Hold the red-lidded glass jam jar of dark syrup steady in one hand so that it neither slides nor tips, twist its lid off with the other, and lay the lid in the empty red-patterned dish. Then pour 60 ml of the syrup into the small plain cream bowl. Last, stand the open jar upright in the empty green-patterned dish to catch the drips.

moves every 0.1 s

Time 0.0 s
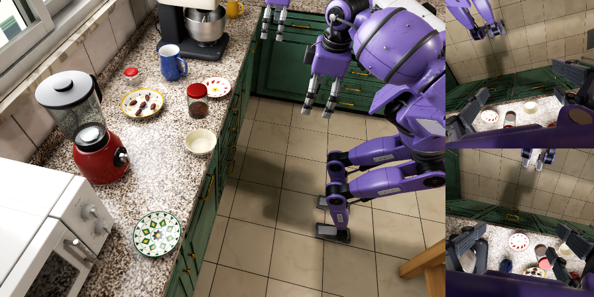C552 R545643504500600500475500403128e607601558 L563639405500600500475500403128e618598344

hold
R499500500500502500500 L498501501501503501500
R497501499500506500500 L495504504502507502500
R493503497500512501500 L489508507503514504500
R489504495500519501496 L482512510504522506497
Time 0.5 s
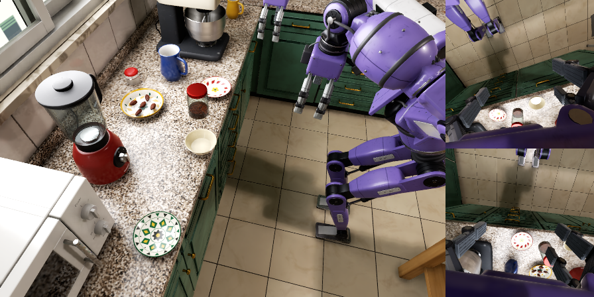C552 R544644503499600500466500406128e606601558 L561641407497600503464502407128e616601343

R486505494500525501500 L476515514505529509500
R483505493500530502500e494494488 L472517517506535512500
R483506493500532503500e494493486 L471518519505537515500
R483506492500532503496e494495487 L471519519504537517496
R483506493500532502500e492497486 L471518519502536518500
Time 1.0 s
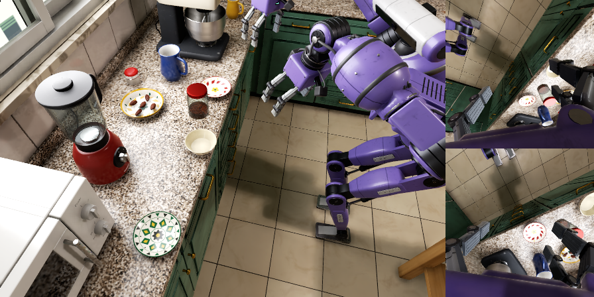C552 R534647499496600502417498445120e602598551 L545651417479596521412490454121e606613339

R482505493499532503500e492497487 L470518519501536519500
R482506493499532503497e492499488 L470518519499535520500
R483506493499532503495e489505490 L470518519498534522497
R483507493498532503500e489506490 L471518519497533523500
R482506493498532503500 L470519518496532524500
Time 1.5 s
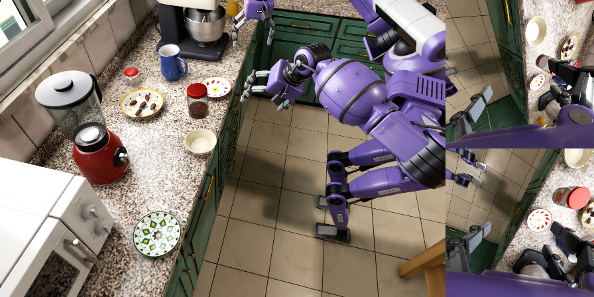C552 R524651495493600503400493505115e596599544 L528661428462585537413453518118e602619337

R482505493498532503500 L470518518495532526500
R483505492498531504496 L471518518493531527496
R483506492498531504500 L471518519492529528500
R483506493497532504500 L470518519491527528500
R483506493497532503500 L469518518490525529500
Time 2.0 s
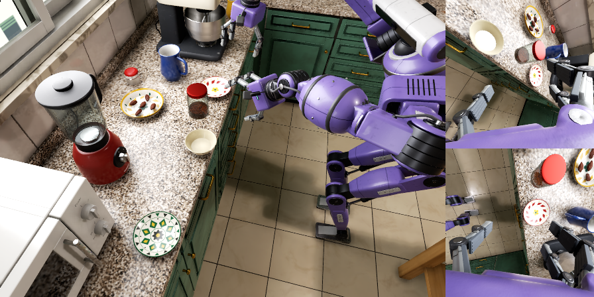C552 R514654491489599504422489562111e592600536 L512672438447568551469429563114e598615342

R482506493497532503496e493499482 L470518518489524531497
R484506493497529504500 L474516516490521529500e482494519
R487504495498524504500 L480514514491517524500e481510509
R489504496498521503500 L482512512491514521500e482522501
R489503495497520503500 L483511510491512520500e483526499
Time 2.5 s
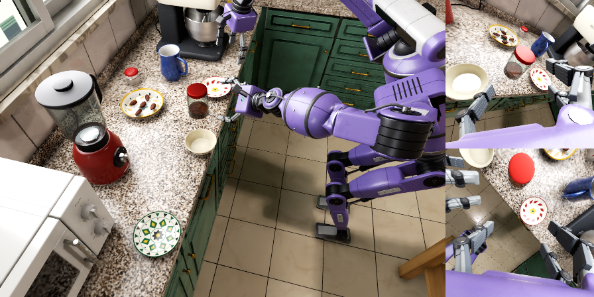C552 R506657488486599506463489592107e588600527 L499680447438551560527442577111e588615350

R489504495497520502497 L484513509492511520500e484528498
R488503495498520502500 L485511510493510520500e485528499
R488504495498521503500 L486513509492509520500e486527501
R487505494497524503500 L487515509491509521500e486527503
R486505495496525504497 L488517510491509522500e486526505
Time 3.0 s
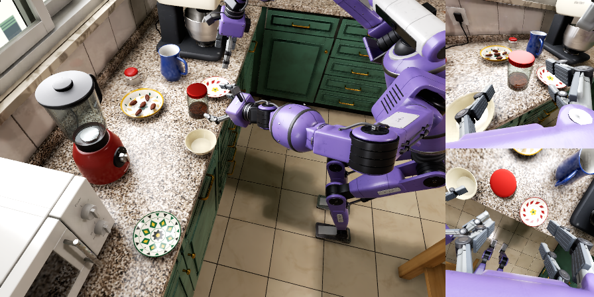C552 R499659485484598507506494600102e585602520 L491688452433536565559473576111e580628351

R486505494496524504500 L489517511491508521500e486522508
R487505495496523503500 L491515510492506519500e487517510
R491503496497517502500 L494511508494505514500e491510508
R495502498499510502500 L496507505496503509500e494506506
R498500499500505501500 L498503502498501505500e496501505
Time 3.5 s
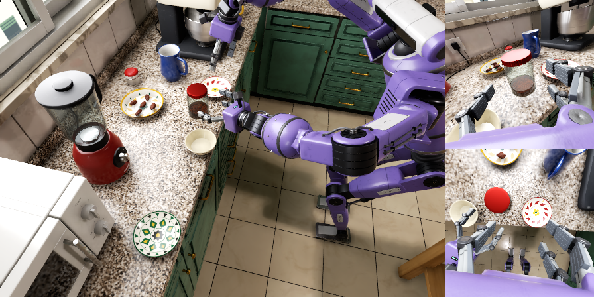C552 R494661483482598508538500593101e582605514 L487694456431526568570500571111e574636355

hold
hold
hold
L498502503
L495504506
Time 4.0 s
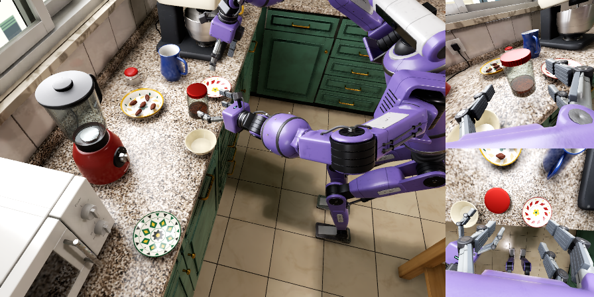C552 R494661483482598508538500593101e582605513 L487695456431526568570500571111e573636356

L490508510e490499515
L486511513e487499520
L484513517e485502524
L482514517
L482511517
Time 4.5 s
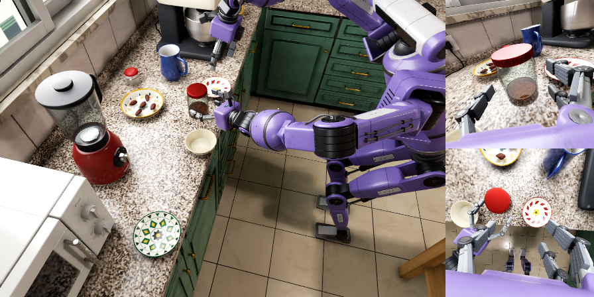C552 R494661483482598508538500593101e582605513 L479701465431526568570500571111e566638368

L484508515
L487505513
L489504510e495511509
L493502507e498515501
L496502504e499513499
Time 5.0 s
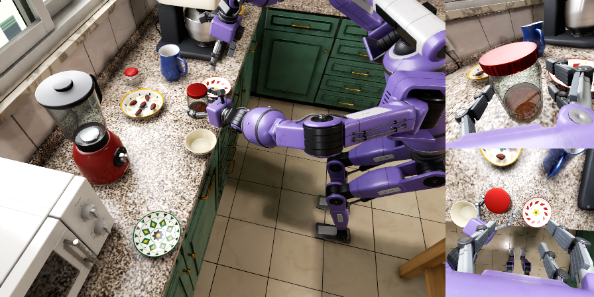C552 R494661483482598508538500593101e582605513 L473704471431526568570500571111e562644374

Le500509498
hold
hold
L500500500500500500460
L499500500500500500460
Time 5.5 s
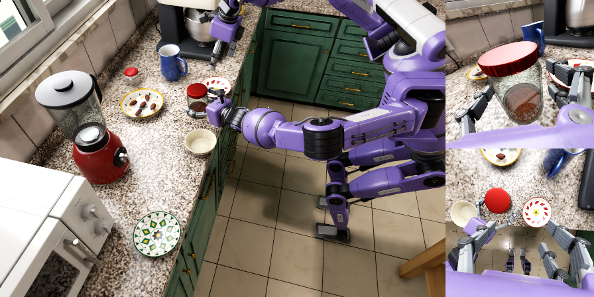C552 R494660483482598508538500593101e582605513 L472704471431526568570500571111e562646374

L500500500500500500460
hold
L500499500500500500460
L500500500500500500460
L500501500500500500460
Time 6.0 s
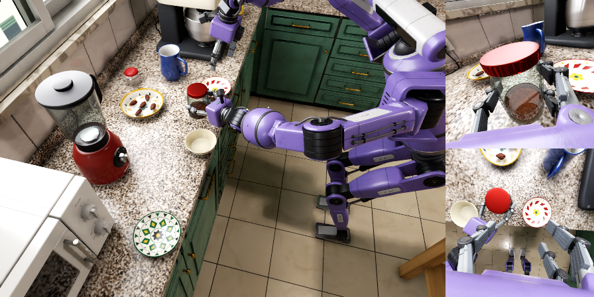C552 R494661483482598508538500593101e582605513 L472704471431526568570500571078e562646374

L500500500500500500490
L500500500500500500490
R498502498 L501498500500500500490
R496505495 L502496500
R493509490 L504493500e501489500
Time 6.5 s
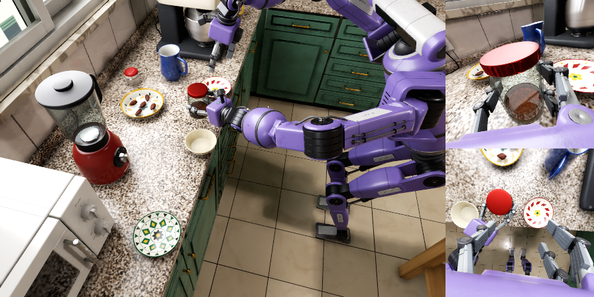C552 R493662481482598508538500593101e581606512 L473703471431526568570500571078e562646374

R490512486 L508491499e502484499
R488516482 L513493499
R486518480 L516498498
R486517481 L513502499
R488514484 L508504500
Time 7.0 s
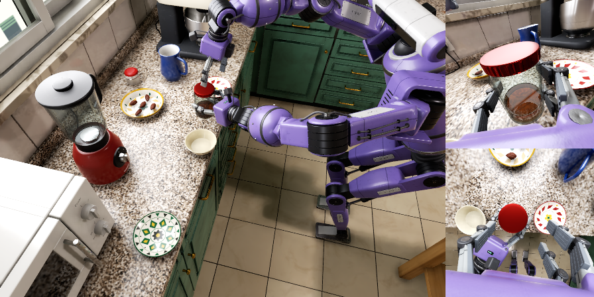C552 R486671472482598508538500593101e576617499 L479702471431526568570500572078e564640372

R492509489 L504505500
R496506493 L501503500
R498502497
hold
R500500500
hold
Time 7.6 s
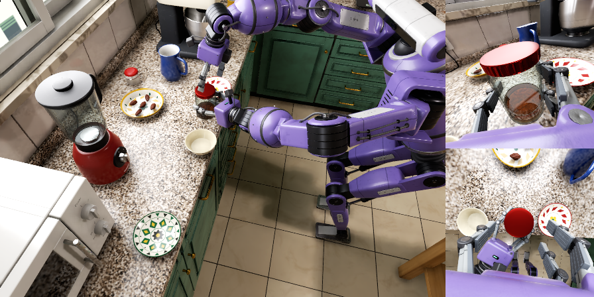C552 R484673469482598508538500593101e574623492 L480704471431526568570500572078e564641372

hold
R499502500
R498506500
R497512500
R495516500
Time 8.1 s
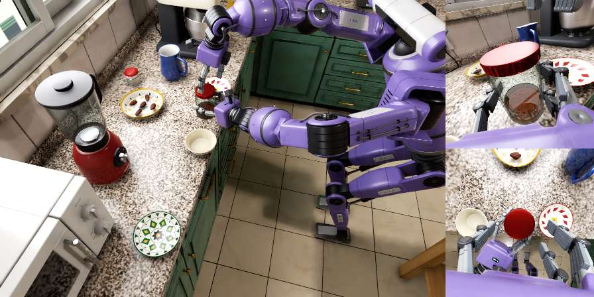C552 R483676469482598508538500593101e574626491 L480704471431526568570500572078e564641372

R496518500
R497518500
R498512500
R500508500500500500460
R500504500500500500460
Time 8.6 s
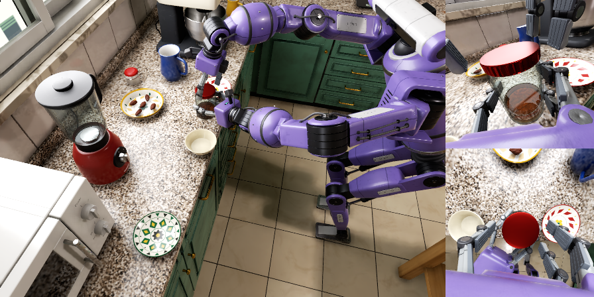C552 R481683469482598508538500593101e572630491 L480704471431526568570500571078e564641372

R500501500500500500460
hold
R501500500500499500460
R501500500500499500460
R500500500500500500490
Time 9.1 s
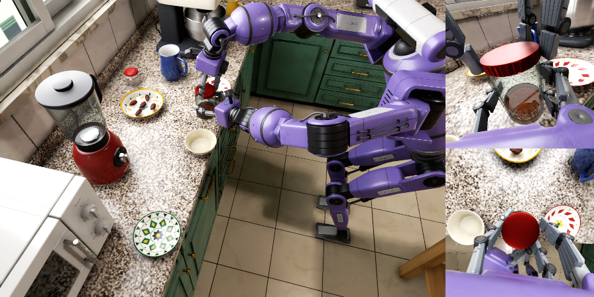C552 R482684469482598508537500593073e572629492 L480704471431526567570500572078e564641372

R500500500500500500490
R500500500500499500490
R501500500500493500500
R501500500500486500500
R501500501500476500500
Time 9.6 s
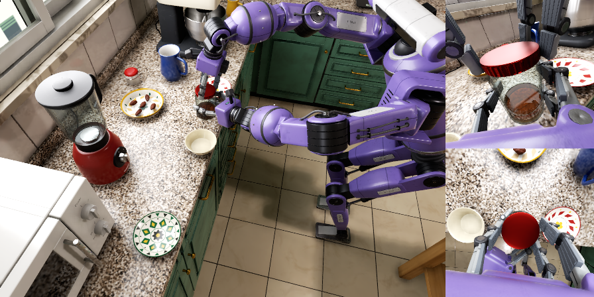C552 R482684469481598506531500595073e572628494 L480704470429526565568500574078e563640373

R501500502500468500500
R501500502500461500500
R501500502500458500500
R501500501500458500500
R500500501500460500500
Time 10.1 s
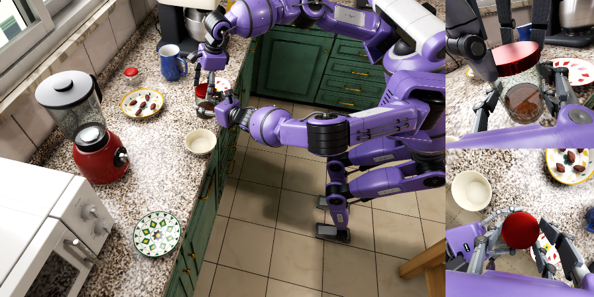C552 R482684470481598493463500593073e572627504 L480704471431526567570500572078e564641372

R500500501500467500500
R500500501500476500516
R500500500500487500500
hold
hold
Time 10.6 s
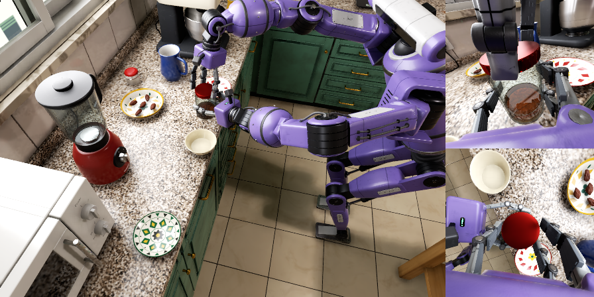C552 R482684470486598486431500572077e571631502 L480704471431526567570500572078e564641372

R500500501500500500500
hold
R500500500500501500500
R500500499500506500500
R500499499500514500500
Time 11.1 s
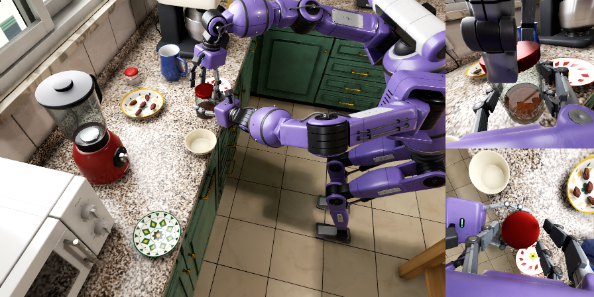C552 R482684470485598487434500575089e571630503 L480704471431526568570500572078e564641372

R500499499500522500500
R500500499500528500500
R500500499500534500500e503490496
R500500499500538500500
R499499499500540500500
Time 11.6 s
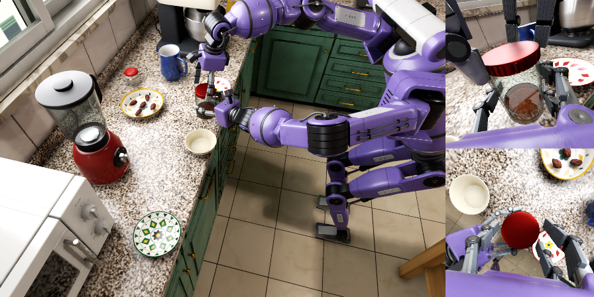C552 R482684469481598497485500599089e572626502 L480704471431526568570500572078e564641372

R499500499500539500500
R499500499500532500500
R500500499500524500460
R500501500500513500460
R500501500500504500460
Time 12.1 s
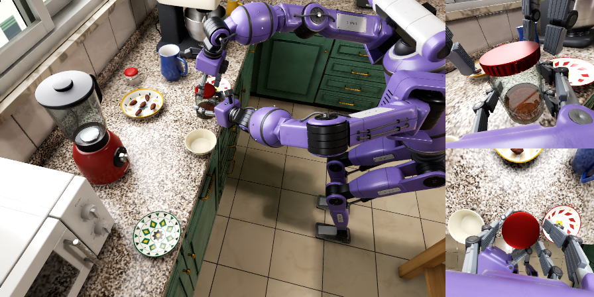C552 R481684469482598507537500593085e572630492 L480704471431526568570500572078e564641372

R500500500501500500460
R500499499500499500460
R500499500500500500490
R500500500500499500490
R501499500500493501490
